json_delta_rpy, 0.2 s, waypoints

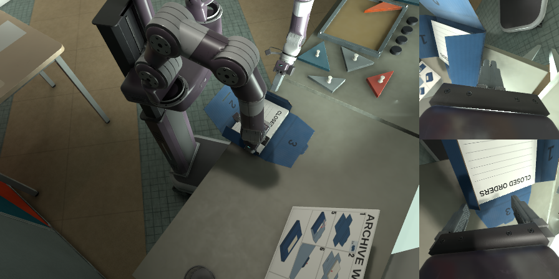R 352 -140 103, 4 41 -91, 35 85 40, 94. L 358 166 41, -20 -58 -79, 26 74 -61, 3. Base. Camera 421 -655 1029, -24 44 -87, 95 30 -11

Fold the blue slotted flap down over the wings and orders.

{"right": {"position": {"x": 2.1, "y": 22.6, "z": 2.1}, "rotation": {"roll": 0.0, "pitch": 0.3, "yaw": 0.2}}, "left": {"position": {"x": -40.3, "y": 13.5, "z": 3.4}, "rotation": {"roll": -0.8, "pitch": 0.0, "yaw": -0.8}, "grip": 0.16}}
